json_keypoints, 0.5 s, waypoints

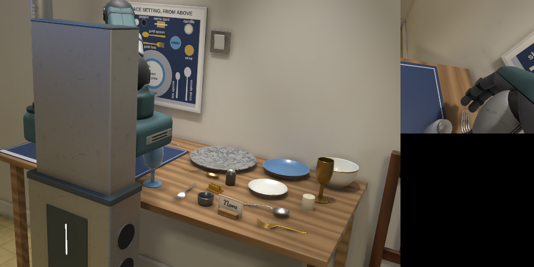R 575 513 109, 0 0 -100, 71 70 0, 46, tips 15 16 125, 21 77 125, 4 77 125. Base. Camera -804 -706 583, 84 46 -29, 50 -87 6
{"arm": {"points": [575.7, 512.6, 228.9, 551.8, 490.0, 108.9, 598.6, 536.3, 108.9], "thumb": [14.9, 16.3, 124.5], "index": [21.4, 77.0, 125.4], "middle": [4.3, 77.3, 125.0]}, "base": [0.0, 0.0, 0.000]}

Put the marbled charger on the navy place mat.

{"arm": {"points": [579.0, 491.9, 229.7, 558.9, 473.2, 109.7, 598.2, 511.7, 109.8], "thumb": [14.8, 22.3, 124.5], "index": [21.4, 72.0, 125.4], "middle": [4.3, 72.3, 125.0]}}
